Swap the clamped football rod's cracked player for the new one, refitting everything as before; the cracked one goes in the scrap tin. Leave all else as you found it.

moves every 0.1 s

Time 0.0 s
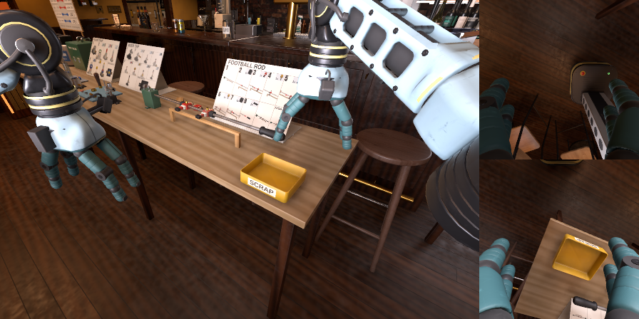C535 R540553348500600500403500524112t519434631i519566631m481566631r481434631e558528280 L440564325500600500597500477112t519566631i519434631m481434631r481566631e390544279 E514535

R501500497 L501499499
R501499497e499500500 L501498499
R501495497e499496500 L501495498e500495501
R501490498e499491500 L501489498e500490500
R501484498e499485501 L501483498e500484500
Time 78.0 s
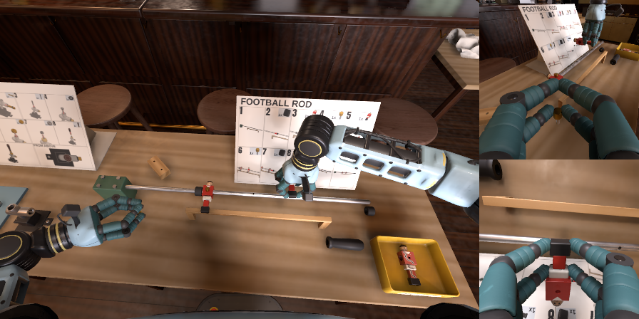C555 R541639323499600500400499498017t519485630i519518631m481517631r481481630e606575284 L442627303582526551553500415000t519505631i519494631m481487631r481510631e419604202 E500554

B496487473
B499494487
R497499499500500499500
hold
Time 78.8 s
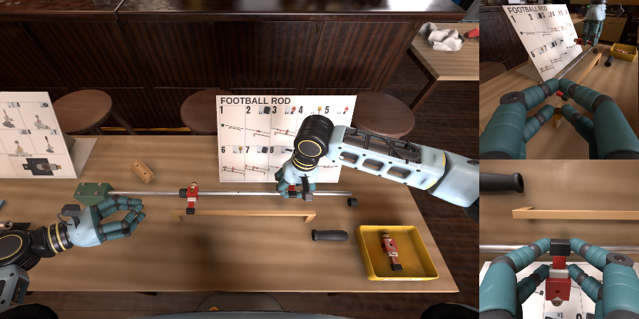C555 R541639323500600500400500498017t519485630i519518631m481517631r481481630e607575284 L442627303582526551553500415000t519505631i519494631m481487631r481510631e420604202 E500554

hold
hold
hold
hold
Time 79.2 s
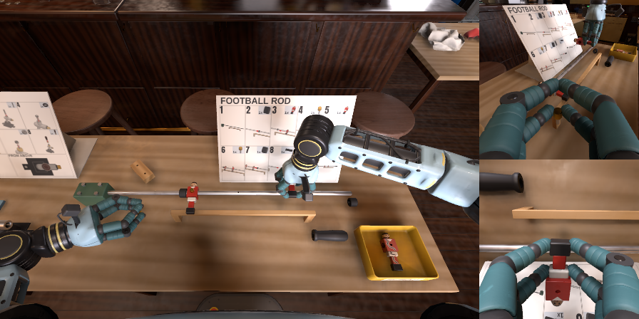C555 R542639323500600500400500498017t519485630i519518631m481517631r481481630e607575284 L442627303582526551553500415000t519505631i519494631m481487631r481510631e420604202 E500554

R508500498
R518501497
R536503495
R551504493
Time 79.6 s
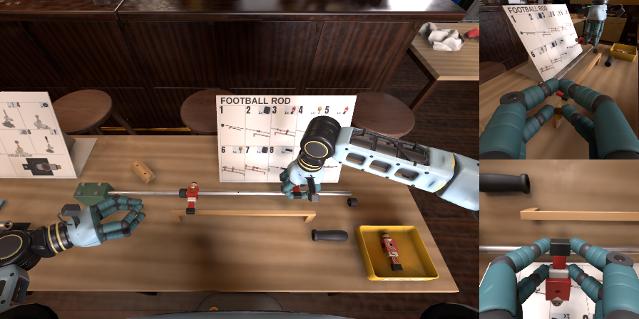C555 R547639323500600500400500498017t519485630i519518631m481517631r481481630e611575281 L442627303582526551553500415000t519505631i519494631m481487631r481510631e420604202 E500554

R563505491500501500500
R569505490
R572505490
R572505491
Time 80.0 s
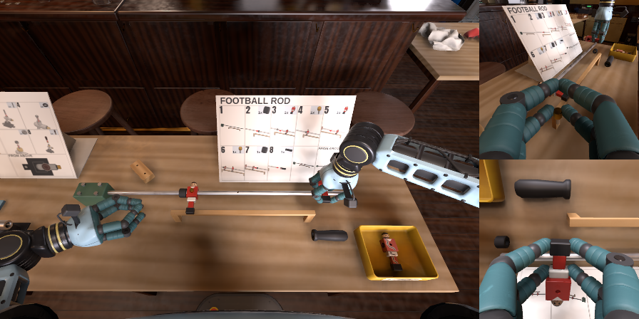C555 R568641320499600500400499499017t519485630i519518631m481517631r481481630e622569268 L442627303582526551553500415000t519505631i519494631m481487631r481510631e419604202 E500554

R572506491500501499500
R569507491
R559512491
R546517493
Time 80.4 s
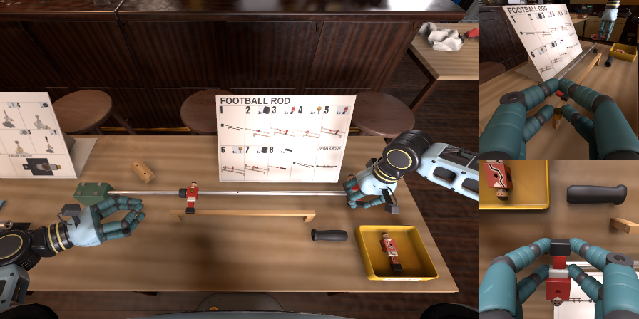C555 R591644318500600500400500500017t519485630i519518631m481517631r481481630e628563256 L442627303582526551553500415000t519505631i519494631m481487631r481510631e419604202 E500554

R527520495
R512520497
R503516498
R499511499
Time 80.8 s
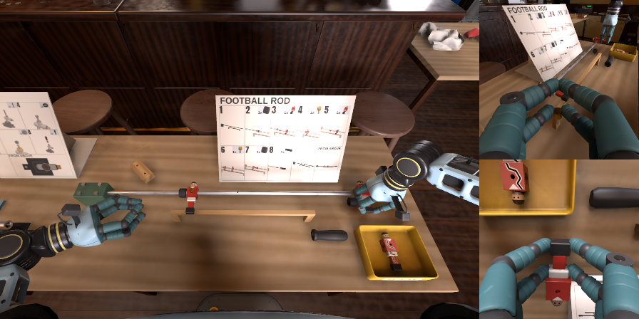C555 R598651317500600500400500500017t519485630i519518631m481517631r481481630e629563255 L442627303582526551553500415000t519505631i519494631m481487631r481510631e419604202 E500554

Rt500518492m500468483
hold
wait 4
R499499499
hold
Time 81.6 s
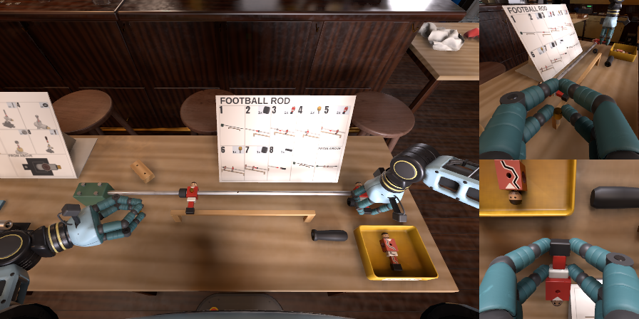C555 R597652317500600500400500500017t519484630i519518631m481517631r481481630e628564255 L442627303582526551553500415000t519505631i519494631m481487631r481510631e419604202 E500554

hold
R498499499500499500500
R497500499500497500500
R496500499499495500500
R495500499499494500500
